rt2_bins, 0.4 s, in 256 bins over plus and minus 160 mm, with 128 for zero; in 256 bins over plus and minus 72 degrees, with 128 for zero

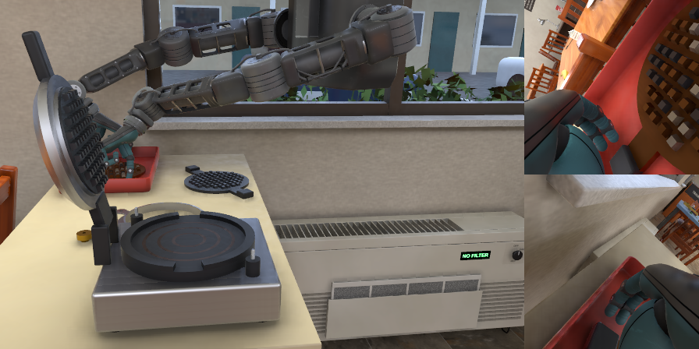R 551 -391 876, 2 5 -100, -97 25 -1, 52, tips 15 13 124, 24 81 125, 6 80 125, -11 41 59. L 622 -135 879, 12 40 -91, -97 26 -1, 53, tips 15 -12 124, 24 -81 125, 6 -79 125, -10 -41 59. Base. Camera 953 1067 1261, -53 -80 -29, -84 55 2

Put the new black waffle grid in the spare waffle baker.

0 133 151 164 128 128 128 109 128 129 128 128 124 128 128 128 128 129 127 131 115 163 167 128 128 128 110 128 126 129 128 132 128 129 128 128 128 129 131 128 128 128
